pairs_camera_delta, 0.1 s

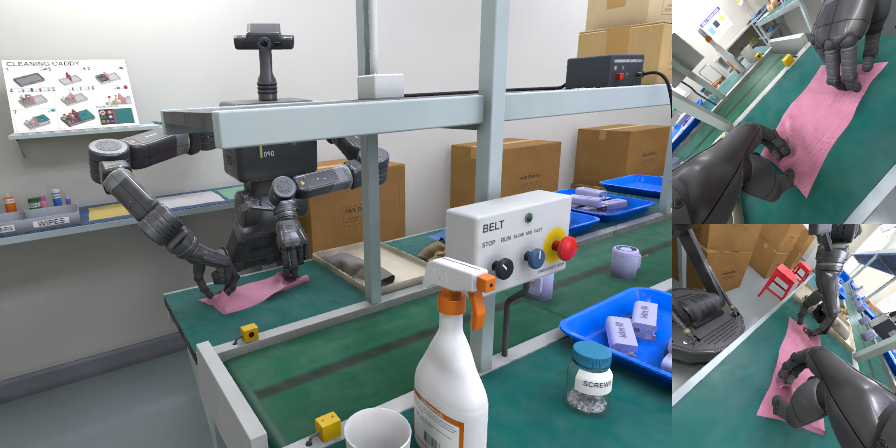R -289 166 1116, 5 96 27, 83 -19 53, 25, tips 16 32 122, 23 74 124, 6 70 124, -10 40 62, -21 40 56. L -125 128 1221, 5 96 27, -26 -25 93, 21, tips 16 -36 122, 23 -73 125, 6 -73 124, -10 -40 61, -21 -40 55. Base. Camera 461, -5 -96 -27

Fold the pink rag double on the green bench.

R: position x=-1 y=+0 z=-1 rotation rx=+0.0 ry=+0.0 rz=+0.0 grip=+18 thumb thumb_x=-1 thumb_y=-15 thumb_z=+2 index index_x=+0 index_y=+2 index_z=+1 middle middle_x=+0 middle_y=+7 middle_z=+1 ring ring_x=+0 ring_y=+0 ring_z=+3 little little_x=+0 little_y=-1 little_z=+3 | L: position x=-1 y=+1 z=+2 rotation rx=+0.1 ry=+0.0 rz=+0.0 grip=+3 thumb thumb_x=-1 thumb_y=+4 thumb_z=+1 index index_x=+0 index_y=+1 index_z=+0 middle middle_x=+0 middle_y=+1 middle_z=+0 ring ring_x=+0 ring_y=+0 ring_z=-3 little little_x=+0 little_y=+0 little_z=-2 | base forward=+0 left=+0 turn_left=+0.0
